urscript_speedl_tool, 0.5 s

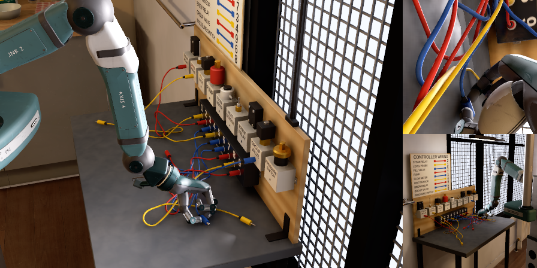R 7 806 964, 34 83 -45, 83 -3 56, 3, tips 17 33 107, 19 58 108, 7 44 63. Base. Camera 808, 0 50 87, 100 0 0

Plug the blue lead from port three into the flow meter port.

speedl(in_tool([0.003, 0.000, 0.005, 0.00, 0.00, 0.00]), a=5)
rq_move(232)
set_thumb([0.000, -0.002, -0.002])
set_index([-0.002, 0.002, 0.000])
set_middle([0.000, 0.000, 0.000])
set_base([0.000, 0.000, 0.000])
